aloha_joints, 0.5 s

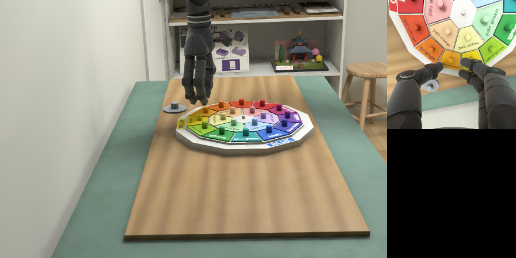R joints 120 24 -118 99 -71 24 70, 784 -94 92, -1 0 -100, -4 100 0, 36, tips 0 -30 177, 15 29 178, -15 28 178. Torso joints 523. Base. Camera 265 1132 510, 38 -85 -36, -92 -39 -4
[2.091, 0.425, -2.054, 1.731, -1.246, 0.426, 1.225, 0.24, 0.000, -0.030, 0.177, 0.015, 0.029, 0.178, -0.015, 0.028, 0.178, 0.523, 0.000, 0.000, 0.000]

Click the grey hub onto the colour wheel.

[2.053, 0.390, -2.172, 1.444, -1.226, 0.478, 0.896, 0.24, 0.000, -0.030, 0.177, 0.015, 0.029, 0.178, -0.015, 0.028, 0.177, 0.521, 0.000, 0.000, 0.000]
